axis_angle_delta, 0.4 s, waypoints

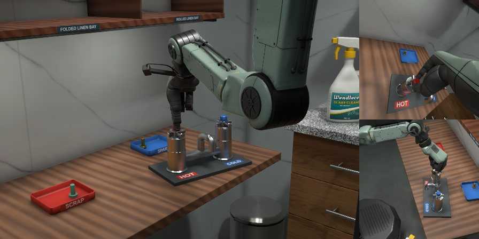R 472 -299 154, 0 0 -100, 54 -84 0, 7, tips 20 37 148, 21 72 150, 8 54 76, -13 52 67. Camera -122 720 517, 48 -83 -29, -87 -49 -1

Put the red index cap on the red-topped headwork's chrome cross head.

position: 0.0 0.0 0.0; rotation: 0.00 0.00 1.00 0.8; gripper: 1.0; thumb: 0.0 -0.2 0.0; index: 0.0 0.1 0.0; middle: 0.0 0.0 0.0; ring: 0.0 0.0 0.0
